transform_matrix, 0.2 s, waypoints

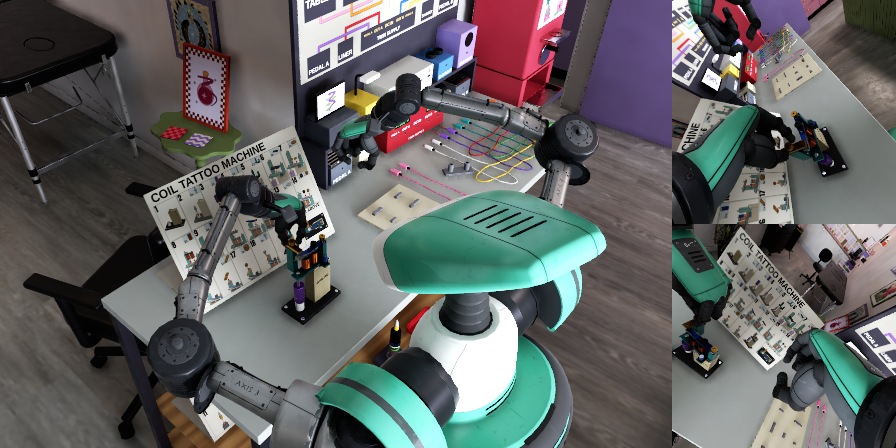R 472 -261 1198, -1 0 -100, 98 18 -1, 7, tips 17 31 106, 18 63 108, 7 44 74, -10 40 66, -22 39 60. L 486 -75 1103, -3 -4 -100, -11 99 -4, 0, tips 5 -37 124, 26 -55 126, 6 -44 72, -9 -40 65, -22 -39 58. Base. Camera -223 566 1950, 51 -56 -65, -74 -67 0
right matrix: -0.183 0.983 -0.007 0.472 0.983 0.183 0.000 -0.261 0.001 -0.007 -1.000 1.198; gripper: 0.007; thumb: 0.017 0.031 0.106; index: 0.018 0.063 0.108; middle: 0.007 0.044 0.074; ring: -0.010 0.040 0.066; little: -0.022 0.039 0.060
left matrix: -0.994 -0.109 -0.028 0.486 -0.108 0.993 -0.041 -0.075 0.032 -0.038 -0.999 1.103; gripper: 0.000; thumb: 0.005 -0.037 0.124; index: 0.026 -0.055 0.126; middle: 0.006 -0.044 0.072; ring: -0.009 -0.040 0.065; little: -0.022 -0.039 0.058
base: 0.000 0.000 0.000

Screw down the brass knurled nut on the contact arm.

right thumb: 0.017 0.031 0.107; ring: -0.010 0.041 0.065
left matrix: -0.994 -0.109 -0.028 0.486 -0.108 0.993 -0.042 -0.075 0.032 -0.038 -0.999 1.102; gripper: 0.003; thumb: 0.005 -0.032 0.124; index: 0.025 -0.060 0.126; ring: -0.009 -0.040 0.064; little: -0.021 -0.039 0.058
